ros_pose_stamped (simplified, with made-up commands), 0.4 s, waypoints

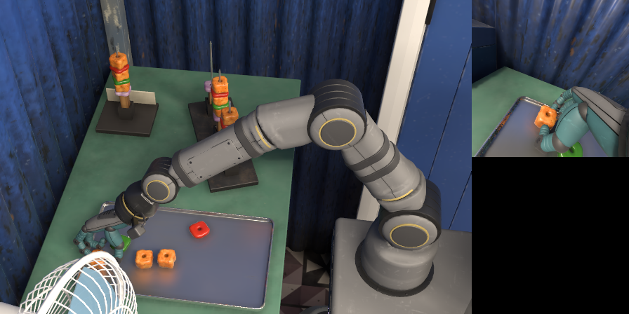R 605 110 790, 7 40 -91, 98 -19 0, 15, tips 14 19 90, 15 57 91, 6 36 61. Base. Camera 260 753 1814, 10 -67 -74, -99 -14 0
pose: {position: {x: 0.6054, y: 0.1096, z: 0.7900}, orientation: {x: -0.754, y: -0.624, z: -0.159, w: 0.133}}
gripper: {position: 0.0155}
thumb: {thumb_x: 0.0138, thumb_y: 0.0186, thumb_z: 0.0903}
index: {index_x: 0.0147, index_y: 0.0571, index_z: 0.0914}
middle: {middle_x: 0.0055, middle_y: 0.0363, middle_z: 0.0614}
base: {forward: 0.0000, left: 0.0000, turn_left: 0.000}

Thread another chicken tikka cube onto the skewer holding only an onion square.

pose: {position: {x: 0.6034, y: 0.1036, z: 0.8328}, orientation: {x: -0.754, y: -0.624, z: -0.159, w: 0.133}}
gripper: {position: 0.0000}
thumb: {thumb_x: 0.0138, thumb_y: 0.0226, thumb_z: 0.0893}
index: {index_x: 0.0147, index_y: 0.0521, index_z: 0.0904}
middle: {middle_x: 0.0055, middle_y: 0.0363, middle_z: 0.0571}
base: {forward: 0.0003, left: -0.0002, turn_left: 0.000}
